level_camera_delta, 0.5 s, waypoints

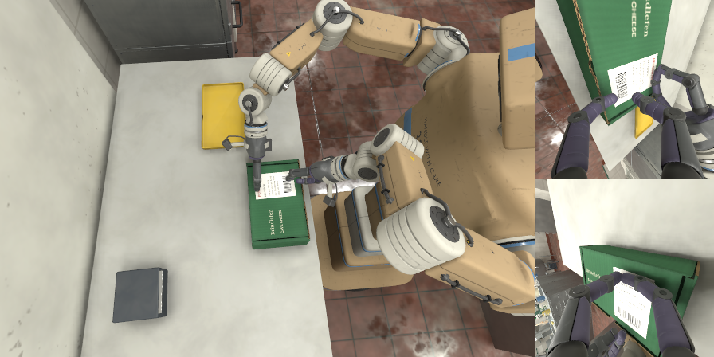R -26 772 295, 0 76 -65, -8 64 76, 0, tips 0 -11 145, 0 2 143. L 81 755 305, -62 78 14, -79 -61 -5, 20, tips 0 18 146, 0 -18 147. Base. Camera 867, 1 93 38, 100 -1 0

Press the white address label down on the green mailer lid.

R522489503500497500500t500513494i500493495 L489468419514504484540t500520500i500480500 B500500500
